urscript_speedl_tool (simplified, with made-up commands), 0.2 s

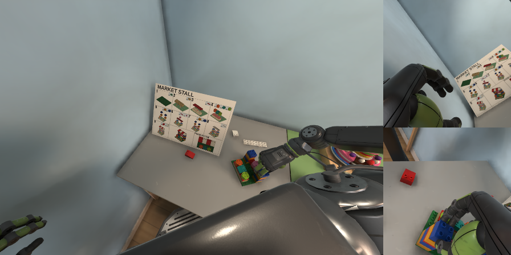R 310 542 198, 0 100 -4, -97 -1 -23, 25, tips 15 27 124, 24 67 125, 6 67 125, -10 43 56, -22 42 51. L -344 365 -5, 33 64 69, -29 77 -57, 42, tips 15 -18 124, 24 -76 126, 6 -75 125, -10 -40 66, -21 -39 59. Base. Head -19 51. Camera 636, 0 77 63, 100 0 0

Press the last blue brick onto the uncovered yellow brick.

right: speedl(in_tool([0.000, -0.003, 0.036, 0.00, 0.00, 0.00]), a=5)
right: rq_move(228)
right: set_thumb([0.000, 0.000, 0.000])
right: set_index([0.000, 0.000, 0.000])
right: set_middle([0.000, 0.000, 0.000])
right: set_ring([0.000, 0.000, 0.000])
right: set_little([0.000, 0.000, 0.000])
left: speedl(in_tool([0.000, 0.002, -0.002, 0.00, 0.00, 0.00]), a=5)
left: rq_move(142)
left: set_thumb([0.000, 0.000, 0.000])
left: set_index([0.000, 0.000, 0.000])
left: set_middle([0.000, 0.000, 0.000])
left: set_ring([0.000, 0.000, 0.000])
left: set_little([0.000, 0.000, 0.000])
set_base([0.000, 0.000, 0.00])
set_head([0.00, 0.00])
